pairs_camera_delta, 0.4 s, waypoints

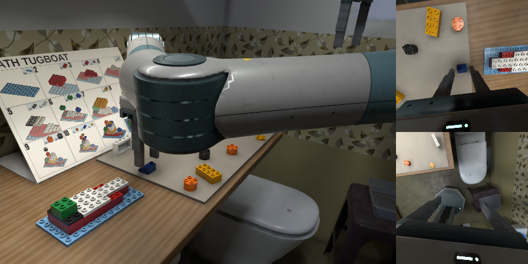R 467 -280 917, -5 93 38, 73 -22 65, 128. L -126 63 730, -5 93 37, -48 31 -82, 48. Camera 385, 5 -93 -38

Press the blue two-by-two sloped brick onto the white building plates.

R: position x=+0 y=+0 z=+0 rotation rx=+0.0 ry=+0.0 rz=+0.1 | L: position x=-1 y=+20 z=+8 rotation rx=+0.0 ry=-0.3 rz=-0.3 grip=-40
